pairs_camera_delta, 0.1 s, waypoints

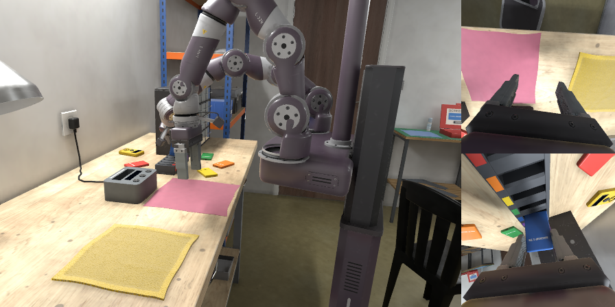R -219 -48 1292, -2 47 88, -97 -23 10, 51. L -113 45 873, 3 97 25, -30 24 -92, 76. Base. Camera 562, 4 -96 -27

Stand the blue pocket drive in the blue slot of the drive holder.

R: position x=-3 y=+6 z=+2 rotation rx=-0.5 ry=+1.3 rz=-5.0 grip=-10 | L: position x=+0 y=+0 z=+0 rotation rx=+0.1 ry=+0.3 rz=+0.0 | base forward=+0 left=+1 turn_left=+0.0
